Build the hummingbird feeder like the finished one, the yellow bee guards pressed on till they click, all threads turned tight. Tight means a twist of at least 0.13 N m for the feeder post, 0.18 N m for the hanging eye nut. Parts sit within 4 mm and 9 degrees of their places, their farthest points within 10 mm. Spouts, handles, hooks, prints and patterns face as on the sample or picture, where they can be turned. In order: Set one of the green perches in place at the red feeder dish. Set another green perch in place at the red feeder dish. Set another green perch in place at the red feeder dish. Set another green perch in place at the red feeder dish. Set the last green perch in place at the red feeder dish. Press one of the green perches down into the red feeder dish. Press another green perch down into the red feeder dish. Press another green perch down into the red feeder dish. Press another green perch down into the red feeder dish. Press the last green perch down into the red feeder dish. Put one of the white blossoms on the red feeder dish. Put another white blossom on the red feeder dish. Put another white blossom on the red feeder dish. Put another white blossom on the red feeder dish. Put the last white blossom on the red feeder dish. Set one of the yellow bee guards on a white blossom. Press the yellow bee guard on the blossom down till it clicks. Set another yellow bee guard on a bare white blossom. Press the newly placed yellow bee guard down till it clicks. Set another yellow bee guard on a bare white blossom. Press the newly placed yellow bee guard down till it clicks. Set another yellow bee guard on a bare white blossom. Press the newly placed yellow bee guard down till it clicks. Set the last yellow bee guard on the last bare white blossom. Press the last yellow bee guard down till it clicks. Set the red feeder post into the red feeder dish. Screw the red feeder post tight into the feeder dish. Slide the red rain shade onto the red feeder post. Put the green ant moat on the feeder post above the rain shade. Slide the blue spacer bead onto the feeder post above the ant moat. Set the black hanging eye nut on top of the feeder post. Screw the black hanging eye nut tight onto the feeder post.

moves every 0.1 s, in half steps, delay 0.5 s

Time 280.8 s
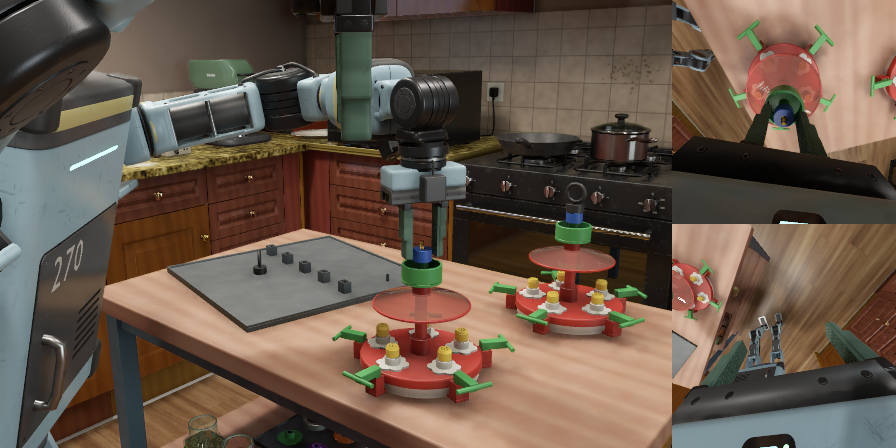C514 R505512386499600500504500400110e459493334 L531568483499600501596500528035e480516540

L443528589500490500500e443516591
L442530588500490500500e438518586
L442530588499490502500e434520580
L442528588499492502507e431520572
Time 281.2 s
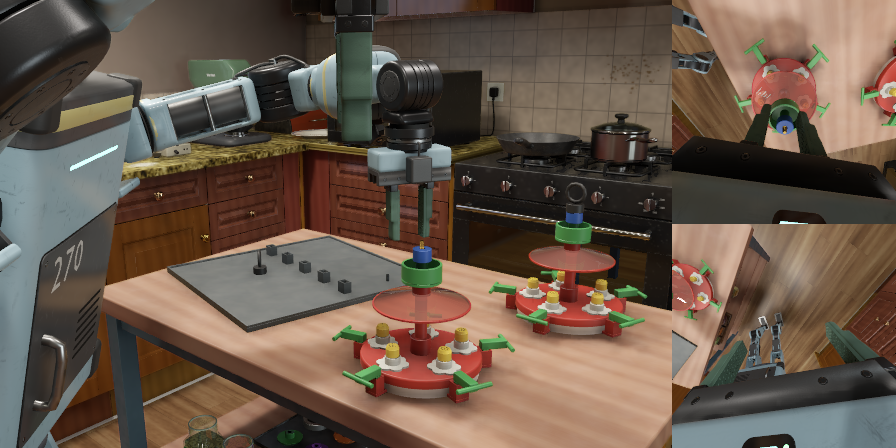C514 R505512386499600500504500400110e459493334 L525563492500600501595500532035e476513547

L442528588499492502500e424520569
L442530588502490501500e420522563
L443530589502490501500e416524557
L443528589500490500500e409526552
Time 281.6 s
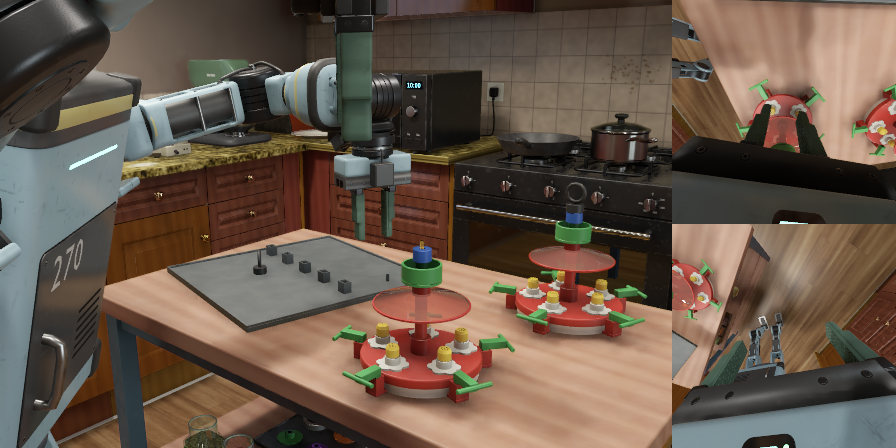C514 R505512386499600500504500400110e459492334 L512569511500600500592500539035e464516566

L443530589499490502500e408524545
L443528589500490500500
L443530589502490501500
L442530588502492501500
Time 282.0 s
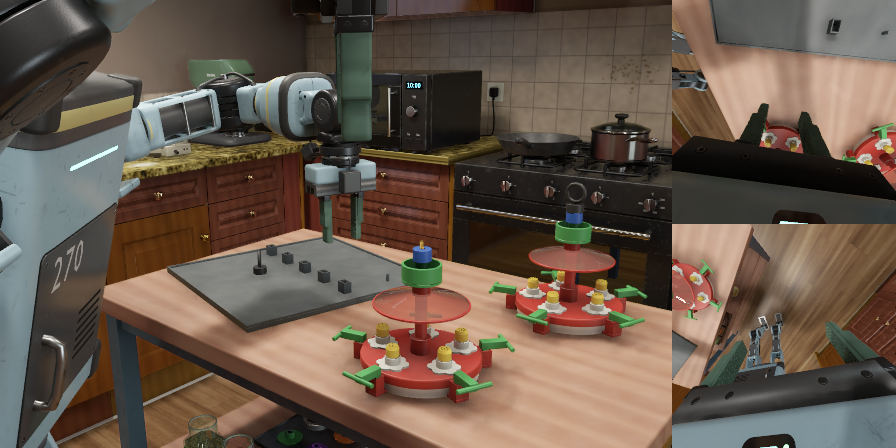C514 R505512386500600500504500400110e460493334 L500575529500600500589500545042e447520581

L442528588500492500500
L443528589500490500500
L443530589502490501500
L443530589502490501500
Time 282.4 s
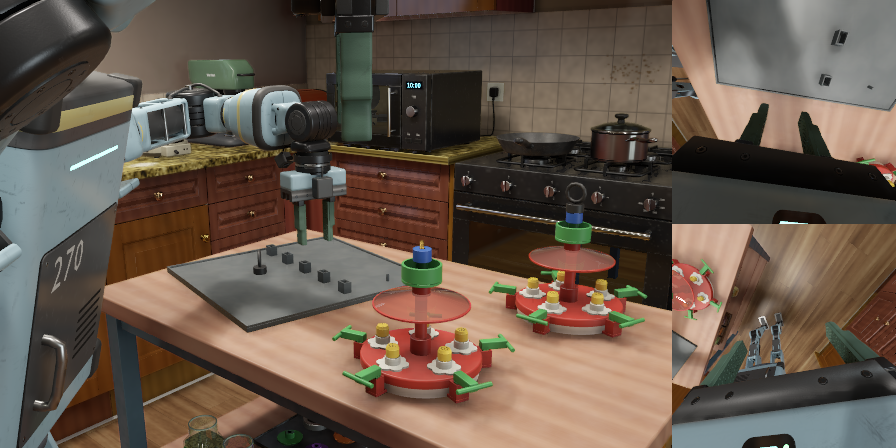C514 R505512386499600500504500400110e460493334 L487582549500600500586500552042e427526591

L444528587500490500500
L444528587500490500500e425516491
L445528585502492501500e433518488
L453524571502492501500
